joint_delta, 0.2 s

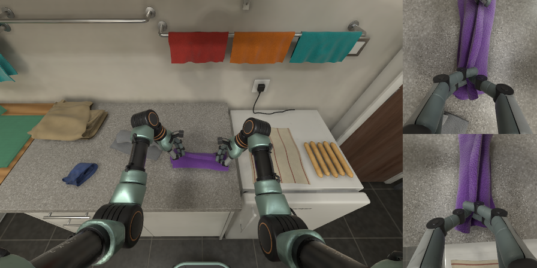R joints 21 -7 81 21 -97 5, 540 -79 201, 4 46 -89, 100 0 5, 0, tips 0 -5 142, 12 -4 141, -12 10 145. L joints 26 -6 76 20 -98 5, 564 87 213, 4 -44 -90, -100 0 -4, 0, tips 0 5 142, 12 6 140, -12 -10 146. Torso joints 871. Base. Head 0 50. Camera 132 0 868, 64 0 -77, 0 -100 0

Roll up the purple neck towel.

R491498514496517489536t500475503i500527506m500518501 L490499515497516490535t500525503i500475506m500482501 B500500500 E500499
